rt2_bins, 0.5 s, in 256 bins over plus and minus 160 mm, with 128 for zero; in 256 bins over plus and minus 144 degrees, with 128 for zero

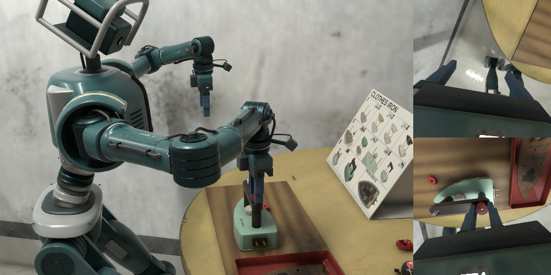R 414 -210 926, 0 0 -100, 11 -99 0, 26. L 340 297 1008, 0 1 -100, 0 -100 -1, 110. Base. Camera 203 -1235 1467, 9 93 -35, 99 -10 -4

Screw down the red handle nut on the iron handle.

0 128 128 128 128 128 74 255 128 128 128 128 128 128 0 128 128 128
